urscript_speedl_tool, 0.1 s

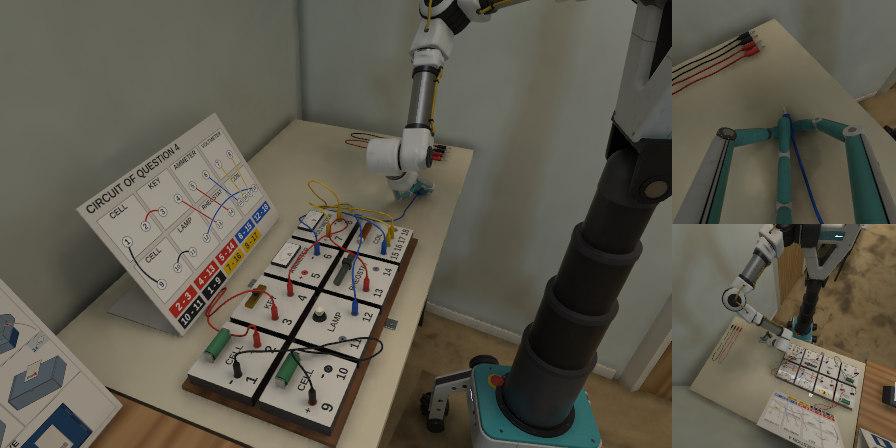R 224 704 1086, 39 70 59, 28 52 -81, 14, tips 0 0 197, 15 11 197, 18 -10 178. Base. Camera 711, 0 60 80, 100 0 0

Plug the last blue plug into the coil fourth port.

speedl(in_tool([0.034, -0.040, -0.075, 0.00, 0.00, 0.00]), a=5)
rq_move(254)
set_thumb([0.000, 0.000, 0.000])
set_index([0.000, 0.000, 0.000])
set_middle([0.000, 0.000, 0.000])
set_base([0.000, 0.000, 0.00])
